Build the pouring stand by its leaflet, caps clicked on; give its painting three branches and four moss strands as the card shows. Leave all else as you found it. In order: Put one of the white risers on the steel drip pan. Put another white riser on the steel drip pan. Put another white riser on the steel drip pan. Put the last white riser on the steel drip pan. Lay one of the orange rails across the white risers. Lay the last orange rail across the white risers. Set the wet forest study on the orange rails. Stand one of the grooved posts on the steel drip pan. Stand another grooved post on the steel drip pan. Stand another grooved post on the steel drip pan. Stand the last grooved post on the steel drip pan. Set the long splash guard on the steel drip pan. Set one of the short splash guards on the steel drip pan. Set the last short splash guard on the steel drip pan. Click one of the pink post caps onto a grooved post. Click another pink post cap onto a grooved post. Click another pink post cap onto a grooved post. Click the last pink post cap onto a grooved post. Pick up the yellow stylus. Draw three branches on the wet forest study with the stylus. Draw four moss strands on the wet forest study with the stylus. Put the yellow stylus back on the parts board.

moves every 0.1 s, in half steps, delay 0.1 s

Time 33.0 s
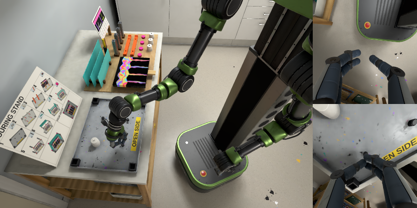C555 R452722349502600505556495582000t500499640i512503645m488503645e527682414 L589788333496600498592505538020t500519645i512482646m488482646e641684356

Rt500518489i500483491m500484491
Rt500510495i500490495m500490495
Rt500503499i500496499m500496499
Rt500498502i500500501m500500501
Rt500492504i500505503m500505503
Ri500505502m500505502
Rt500493503
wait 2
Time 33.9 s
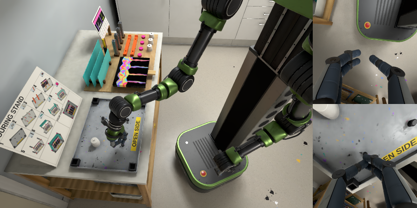C555 R452722349502600505556495582000t500497641i512505646m488506646e527682414 L589788333496600498592505538020t500519645i512482646m488482646e641684356

R504496522500502500500
R508494548500504500500t500493502i500506501m500505501
R513492579500508500500t500481502i500518501m500517501
R517490601500512500500t500473502i500526501m500525501
R521490618500514500500t500477501i500523500m500522500
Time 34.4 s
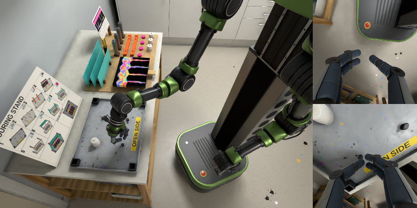C555 R453722355502600505558495581006t500488644i512511647m488511647e529684418 L589788333496600498592504538020t500519645i512482646m488482646e641684356

R522488629500516500500i500514499
R522488632500516500500t500495500m500506499
R523488633500516500500
R523488633501516499500
R523488633501516499500
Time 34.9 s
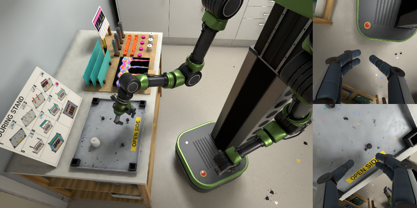C555 R458719386502600503568496573050t500465645i512533647m488533647e543691433 L589788333496600498592505538020t500519645i512482646m488482646e641684356

R522488632501516499500t500501500i500499499
R522488632500516500500i500499500
R523488633501516499500i500499500m500499500
R523488633503516500500
R523488633503516500500
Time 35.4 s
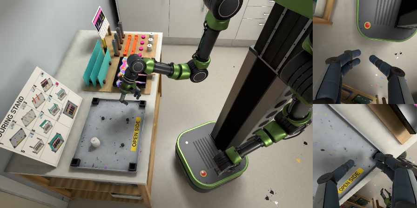C555 R462717412503600502576496565049t500466645i512533647m488533647e551692439 L589788333496600498592505538020t500519645i512482646m488482646e641684356

R522488632501516501500
R522488632500516500500
R522488632501516499500
R522488632501516499500
R522488632503516500500
